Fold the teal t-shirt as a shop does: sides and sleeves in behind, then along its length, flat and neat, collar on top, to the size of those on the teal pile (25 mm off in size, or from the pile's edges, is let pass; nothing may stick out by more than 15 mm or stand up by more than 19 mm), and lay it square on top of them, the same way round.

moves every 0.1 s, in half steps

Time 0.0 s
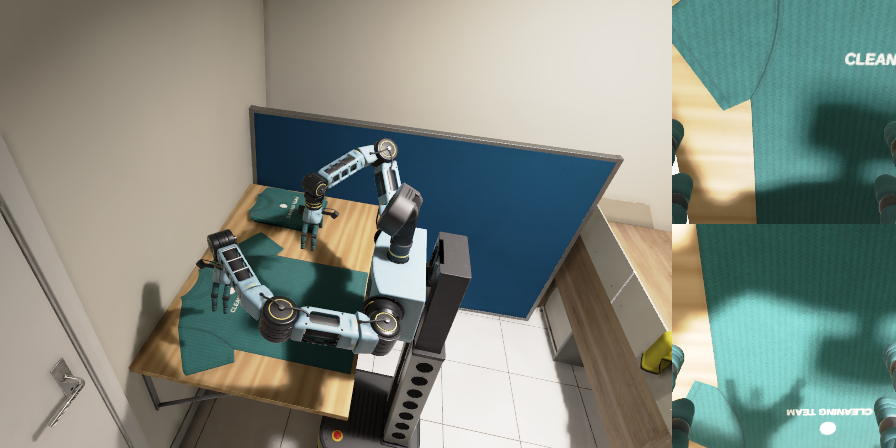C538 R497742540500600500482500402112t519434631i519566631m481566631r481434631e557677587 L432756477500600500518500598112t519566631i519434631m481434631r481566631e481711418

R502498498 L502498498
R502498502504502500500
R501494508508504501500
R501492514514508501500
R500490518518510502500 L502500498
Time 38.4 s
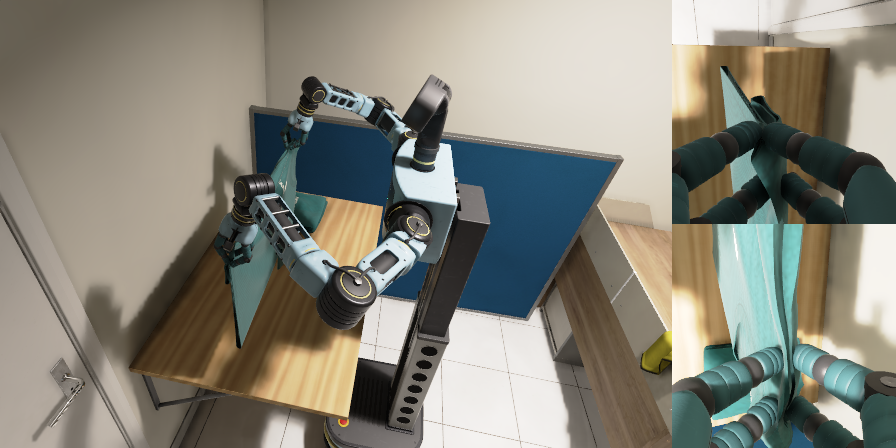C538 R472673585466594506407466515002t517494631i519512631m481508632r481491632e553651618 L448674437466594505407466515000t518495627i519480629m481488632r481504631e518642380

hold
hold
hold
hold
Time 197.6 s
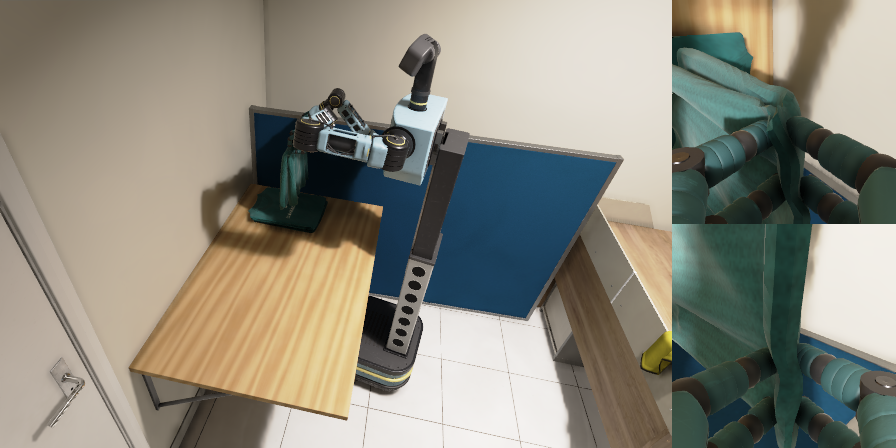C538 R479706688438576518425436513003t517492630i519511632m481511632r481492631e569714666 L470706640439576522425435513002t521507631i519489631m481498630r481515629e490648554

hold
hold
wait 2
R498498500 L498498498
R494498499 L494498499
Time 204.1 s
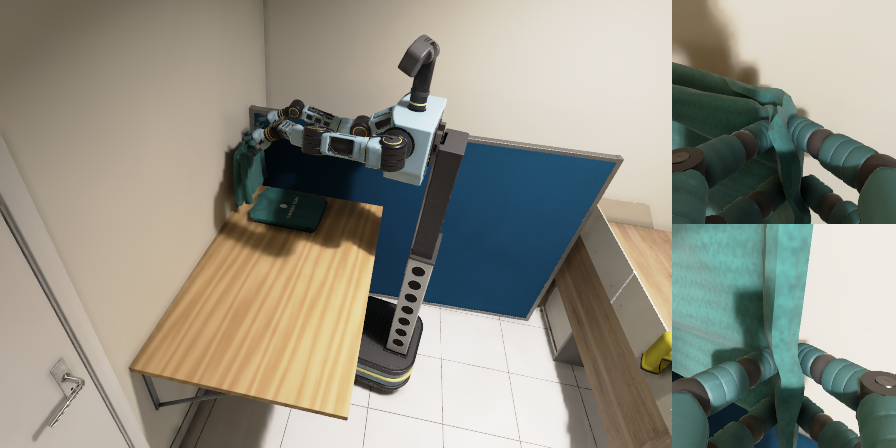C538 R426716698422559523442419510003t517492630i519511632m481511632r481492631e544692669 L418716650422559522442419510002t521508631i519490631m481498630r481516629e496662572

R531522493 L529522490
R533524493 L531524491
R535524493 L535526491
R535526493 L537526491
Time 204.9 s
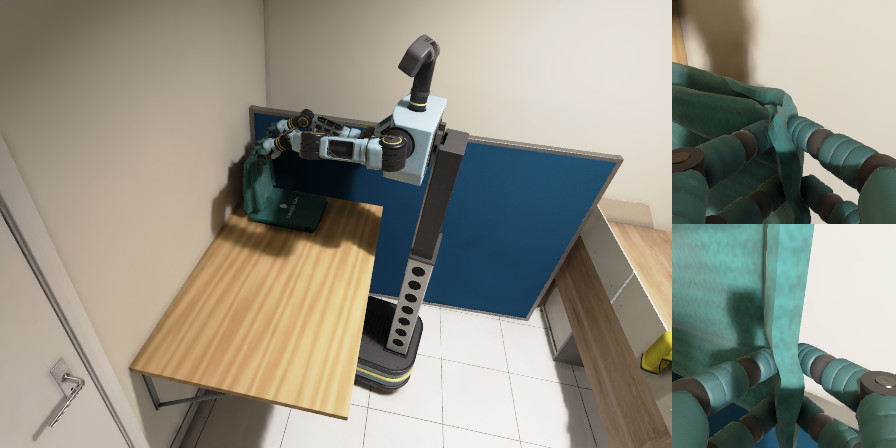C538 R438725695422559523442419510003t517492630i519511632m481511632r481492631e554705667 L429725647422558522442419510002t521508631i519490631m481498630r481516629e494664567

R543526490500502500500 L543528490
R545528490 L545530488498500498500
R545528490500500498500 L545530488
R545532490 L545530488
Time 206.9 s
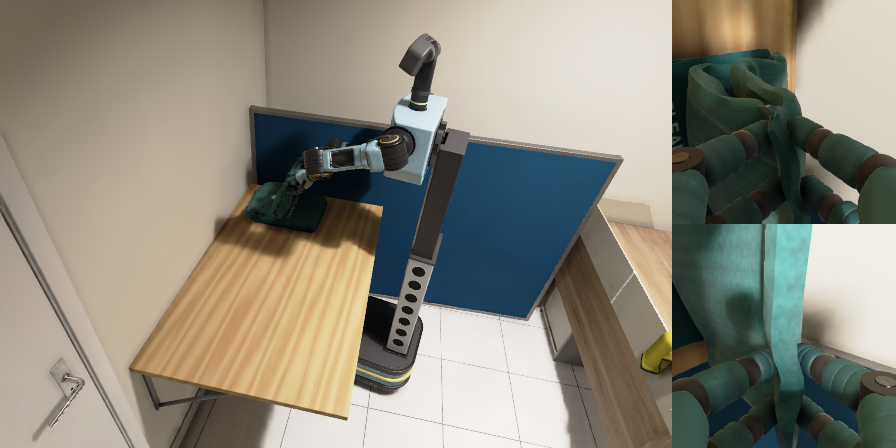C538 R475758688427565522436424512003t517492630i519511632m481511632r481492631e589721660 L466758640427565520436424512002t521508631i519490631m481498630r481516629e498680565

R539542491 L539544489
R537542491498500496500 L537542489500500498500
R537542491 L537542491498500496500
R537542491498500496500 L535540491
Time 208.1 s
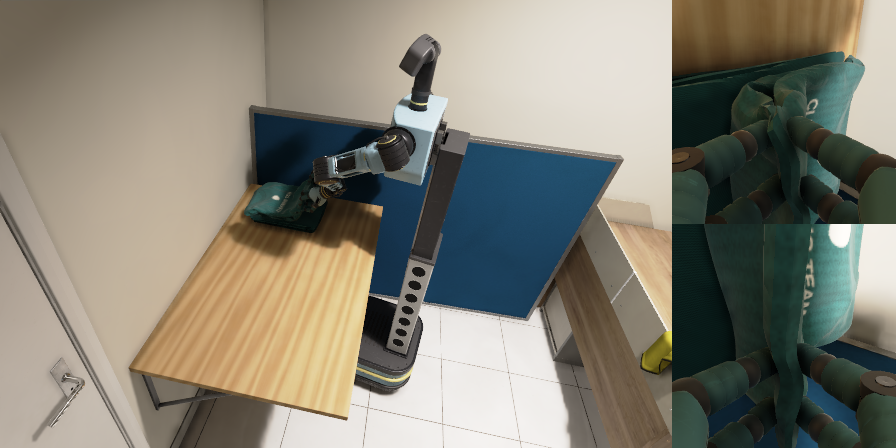C538 R491779685431569521431428512003t517492630i519511632m481511632r481492631e601722657 L483779637431570519431428512002t521508631i519490631m481498630r481515629e506690570

R527530494 L525530492e515514507
R525528494498502496500 L525528494500500496500e515514509
R523526494 L523526494
R521526494498500496500 L521524494500500496500
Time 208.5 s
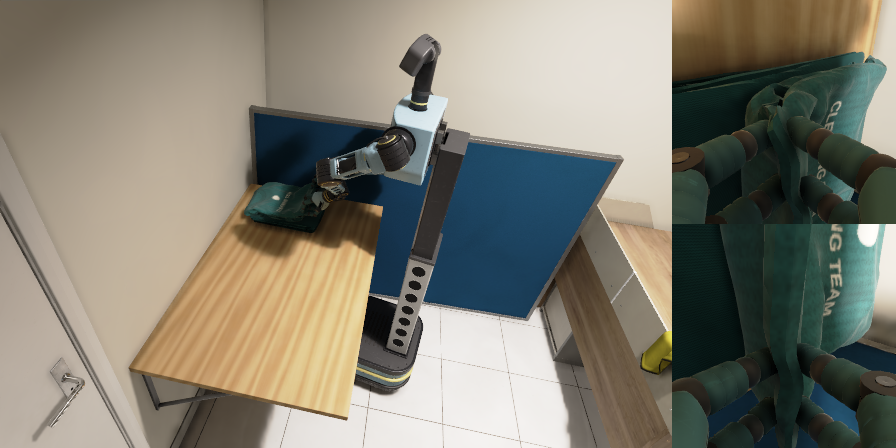C538 R495784684433571521430430513003t517492630i519511632m481511632r481492631e603722656 L486784636432571520430430512002t521508631i519490631m481498630r481515629e509693571

R519522494 L519522494
R512514495 L514514495
hold
hold
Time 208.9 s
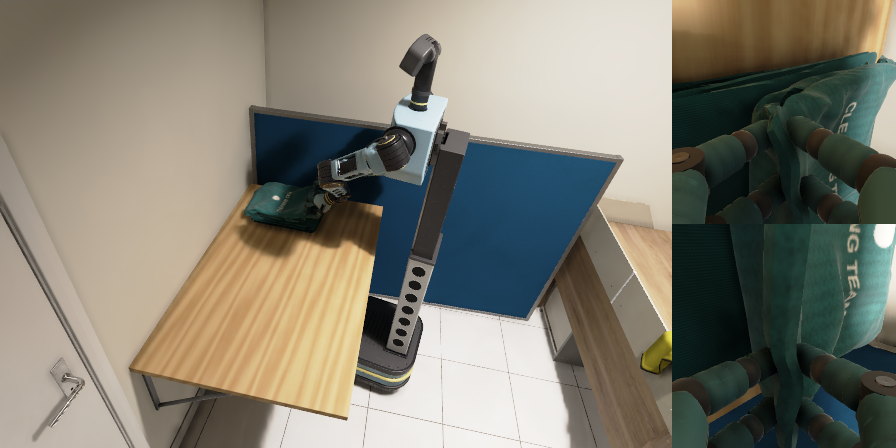C538 R497787684433572521429431513003t517492630i519511632m481511632r481492631e604722656 L489787636433572520429430513002t521508631i519490631m481498630r481515629e511694572

hold
hold
hold
R502498500 L500500498
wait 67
R504502498 L504502498
R508506497 L508504497498500500500
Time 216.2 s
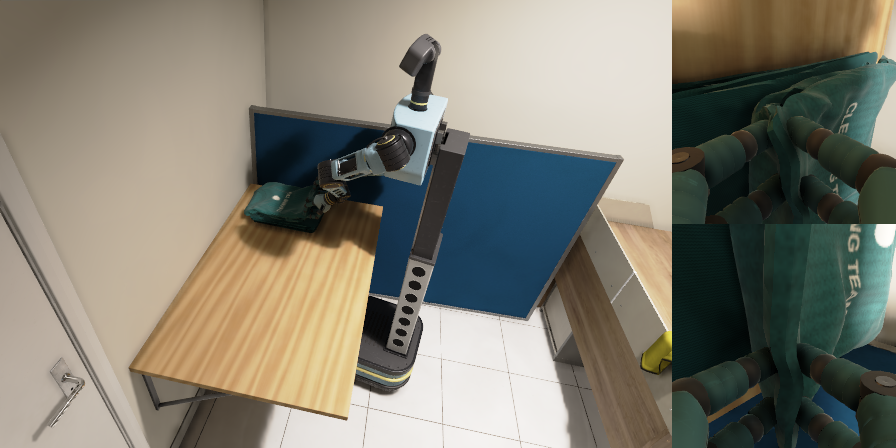C538 R497787684433572521429431513003t517492630i519511632m481511632r481492631e604722656 L489787636433572520429430513002t521508631i519490631m481498630r481515629e511695572

R512510495 L512508495498500498500
R516510495500500498500 L515510493
R519512494 L519514494500500498500e507504507
R521514494498502496500 L521516494500500498500
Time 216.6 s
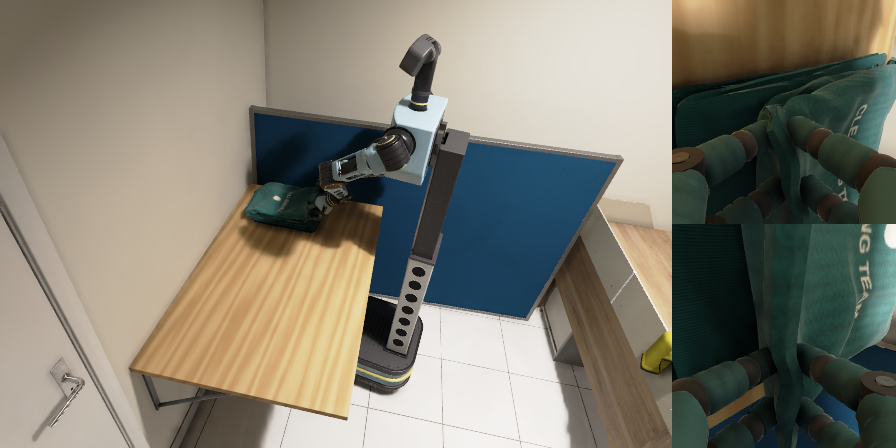C538 R500789683434572521429431512003t517492630i519511632m481511632r481492631e606722656 L491789635434572519428431513002t521508631i519490631m481498630r481515629e512696572

R521516492 L521516494
R521516494 L521516492500500498500
R519516494500500498500 L521514492498500498500
R519514494 L519514492498500496500
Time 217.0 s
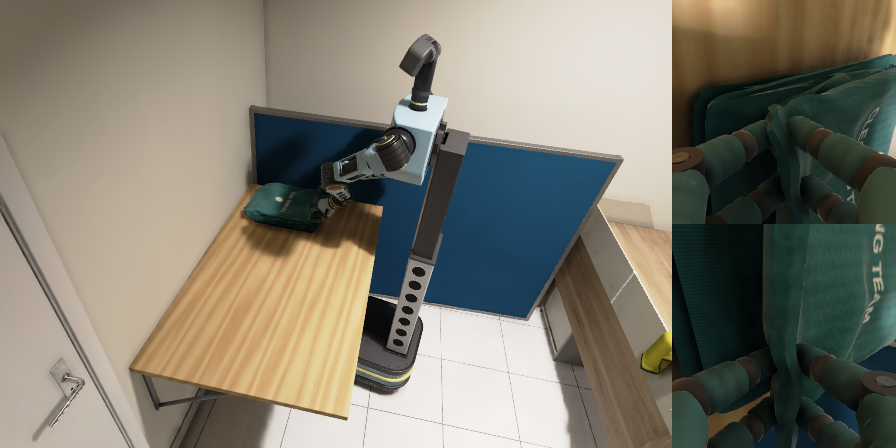C538 R503792682435573521428432513003t517492630i519511632m481511632r481492631e607722655 L494792634435573519428432513002t521508631i519490631m481498630r481515629e514697573

R517512493500500498500 L517512493
R514508495 L512508495
R508504497 L508504497
L504502496
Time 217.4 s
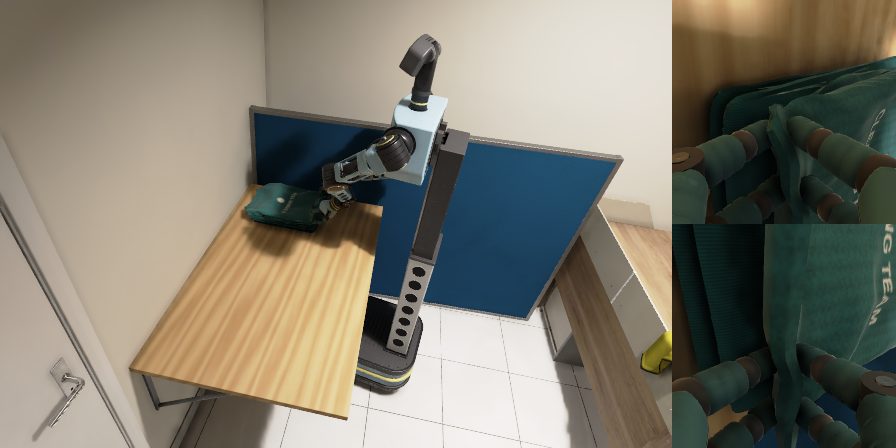C538 R505794682436574521427433513003t517492630i519511632m481511632r481492631e608721654 L496794634436574519427433513002t521508631i519490631m481498630r481515629e515698573

R502500498
hold
hold
R496498500t502528482i500458466m500458467r500540468 L498498500t497472481i500540469m500536468r500465477
R492496499t502512495i500473485m500474486r500524487 L494496499t497488495i500525488m500520488r500479493
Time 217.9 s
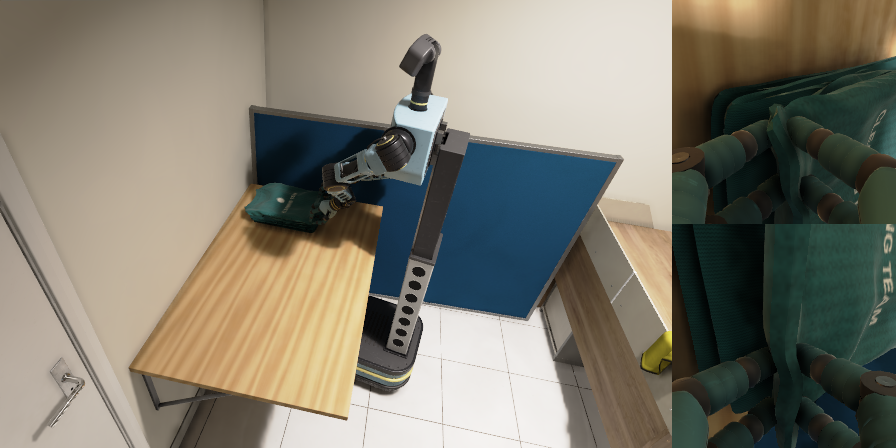C538 R505794682436574521427433513003t517492630i519511632m481511632r481492631e608721654 L496794633436574519427433513002t521508631i519490631m481498630r481515629e515698573

R492494499t501473507i500517505m500518505r500480506 L492494499t498527506i500482506m500475507r500518507
R494494499t501446502i500551501m500551501r500447502 L492494499t498553502i500449502m500440503r500543504
R496494500t501444497i500560497m500558497r500440497 L494494499t499554498i500440498m500434498r500553499
R498494500t500460493i500544494m500544494r500456494 L496494500t500536494i500457495m500453494r500539496
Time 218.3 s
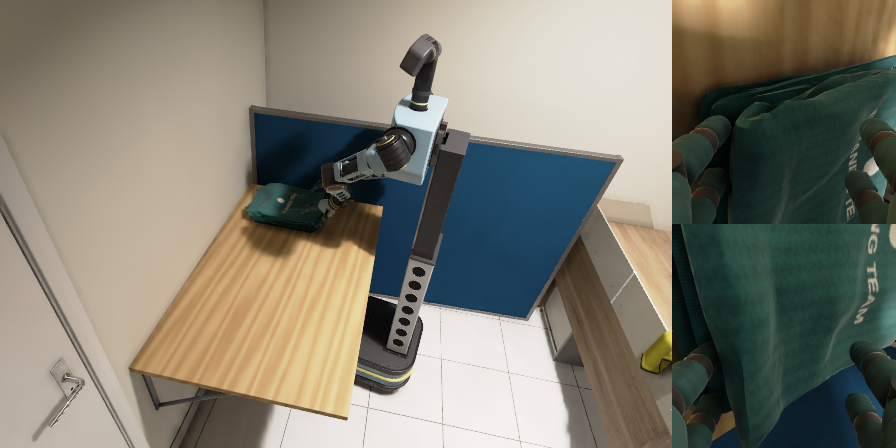C538 R504793682436574521427433514095t519445634i519556635m481556634r481444635e607721655 L495793634436574519427433514094t519559633i519449636m481445635r481556634e514697573

R502502498t500467490i500519494m500519495r500481494 L498498500t500514496i500468492m500476493r500518496
R498494500t500493497i500505498m500505498r500495498 L500492500t500504499i500491496m500494497
R502490498t500502501 L502490498i500499499
R506490497t500506503 L506490497m500501500
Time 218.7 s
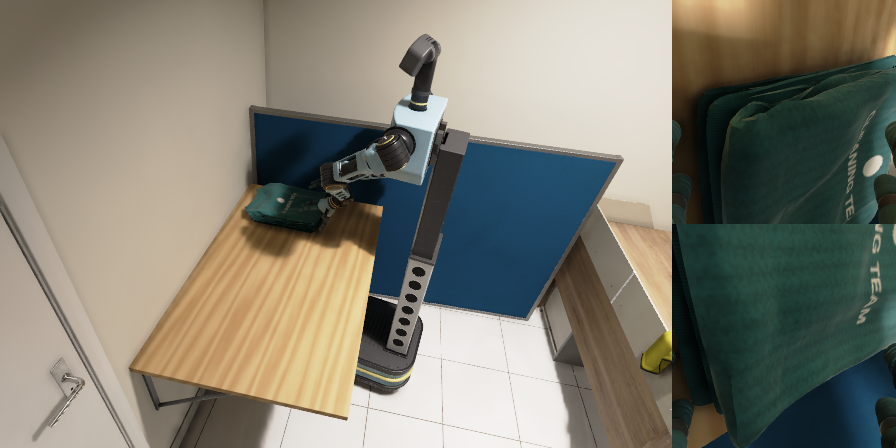C538 R503792682436574521427433513112t518431630i519566631m481566631r481434631e607722655 L494792634436574519427433513112t519567631i519433631m481433631r481566631e513697572

R510488495 L510490497t500499500e496492504
R514490495 L514490495e496492504
R516488497 L516488495
R518488498 L518488496
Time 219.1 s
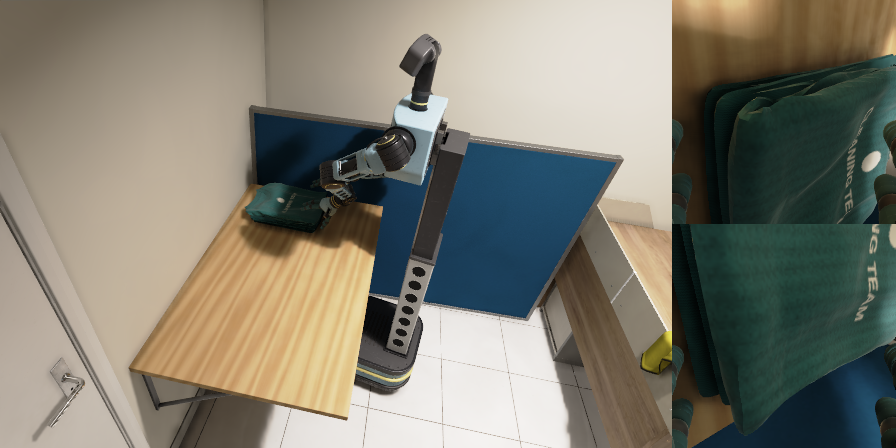C538 R505790682436574521427433513112t518434631i519566631m481566631r481434631e610721654 L497790633436574519427433513112t519566631i519433631m481434631r481566631e512696573

R520486496 L520486496
R523484494 L523484494
R525482492 L525482494
R525480492 L525480494
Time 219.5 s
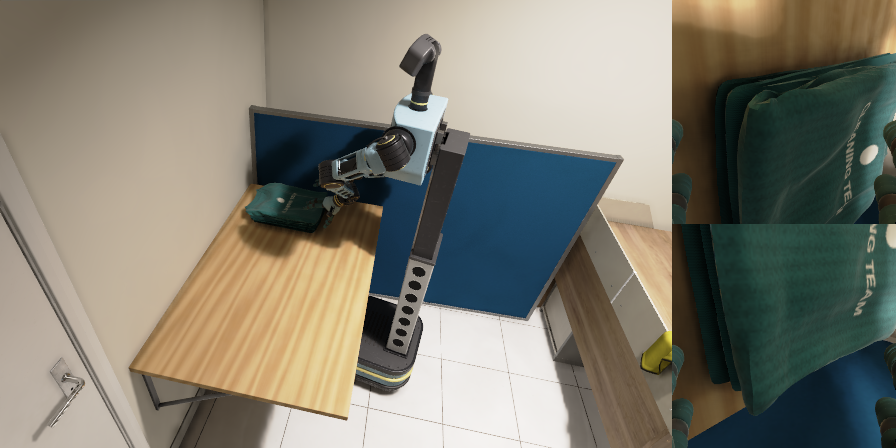C538 R509788681436574521427433513112t518434631i519566631m481566631r481434631e614720654 L500788633436574519427433513112t519566631i519433631m481434631r481566631e511695572

R523478494498498498500 L523478494500500498500
R516474495496498496500 L518476496
R510470495494496496500 L508470495498500496500
R502464494492496495500 L502464494499500494500
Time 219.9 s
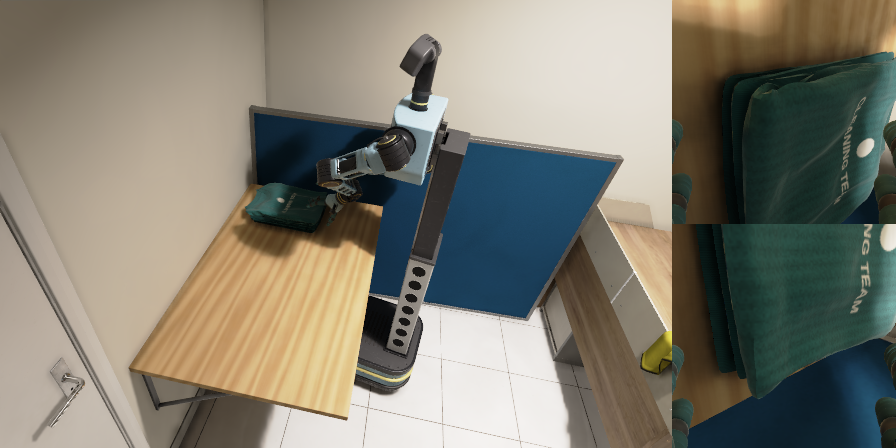C538 R512783680437576518425435514112t518434631i519566631m481566631r481434631e618719655 L503783632437575519426435514112t519566631i519433631m481434631r481566631e509693571

R497456490491496493500 L497456490499500492500
R493450485491496493500 L493450483499500492500
R492446481491494493500 L492444481499500492500e460456477
R490442479489494493500 L490442477499500492500
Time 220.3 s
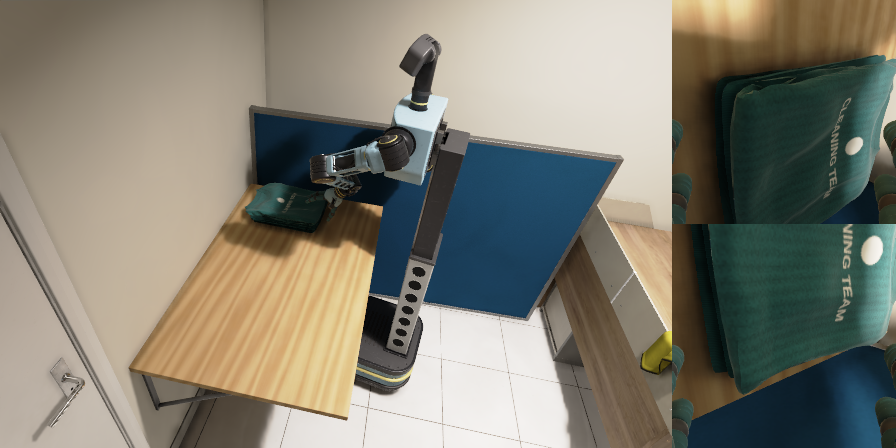C538 R511775678440579512422439515112t518434631i519566631m481566631r481434631e618719658 L502775630441579518422439514112t519566631i519433631m481434631r481566631e503687568

R488442479489494491500 L488444479497498492500
R488444481487494491500 L488446479497498490500
R488448481487494491500 L488452481497500490500
R487448483487494491500 L488454481497500490500
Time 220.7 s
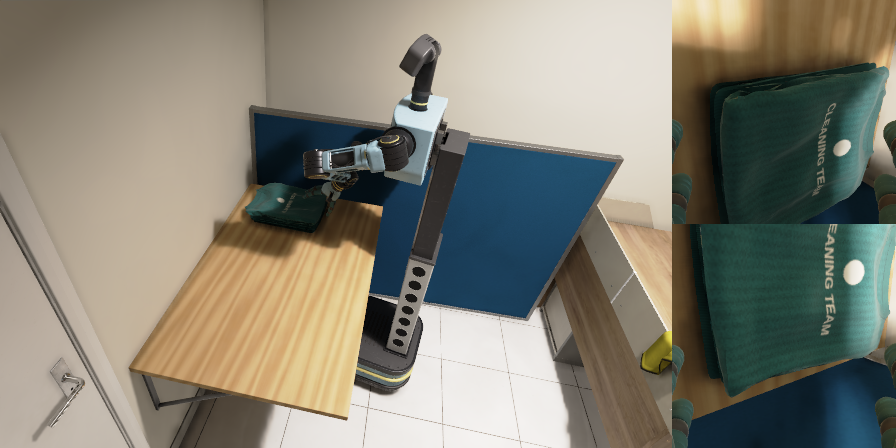C538 R509766675444583504419444517112t518434631i519566631m481566631r481434631e616720660 L500766626446582517419444515112t519566631i519433631m481434631r481566631e497680562

R485450483487494491500 L485458483497500490500
R485452483487494491500 L483458483497498490500
R483452483487492491500 L483458483499500488500
R481454484487492489500 L481460482499500488500e481460468
